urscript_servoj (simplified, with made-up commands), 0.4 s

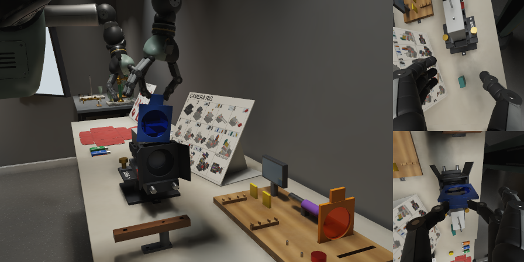R joints 120 15 -109 111 -66 33 17, 408 -9 309, -17 4 -98, -97 16 17, 28, tips 0 -24 144, 23 77 145, 0 22 146, -23 78 145. L joints 119 77 -117 108 -73 30 98, 455 346 279, 0 -48 -88, -90 39 -21, 80, tips 0 49 145, 23 -48 147, 0 -48 147, -23 -48 147. Torso joints 878. Base. Camera 28 -872 406, 48 85 -21, 86 -50 -5
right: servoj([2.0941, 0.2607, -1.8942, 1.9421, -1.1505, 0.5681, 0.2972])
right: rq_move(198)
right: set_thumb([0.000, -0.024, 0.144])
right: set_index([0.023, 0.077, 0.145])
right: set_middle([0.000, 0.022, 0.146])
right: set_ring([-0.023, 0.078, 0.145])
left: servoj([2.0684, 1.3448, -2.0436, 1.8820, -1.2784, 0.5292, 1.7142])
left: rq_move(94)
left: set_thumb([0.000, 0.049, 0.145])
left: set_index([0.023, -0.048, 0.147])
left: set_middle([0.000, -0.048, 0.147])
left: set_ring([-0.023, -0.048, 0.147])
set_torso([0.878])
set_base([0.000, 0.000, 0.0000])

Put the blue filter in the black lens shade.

right: servoj([2.0853, 0.2501, -1.8992, 1.9286, -1.1478, 0.5613, 0.2939])
right: rq_move(227)
right: set_thumb([0.000, 0.016, 0.120])
right: set_index([0.023, 0.078, 0.145])
right: set_middle([0.000, -0.035, 0.100])
left: rq_move(92)
left: set_thumb([0.000, 0.051, 0.145])
set_base([0.000, 0.000, 0.0002])
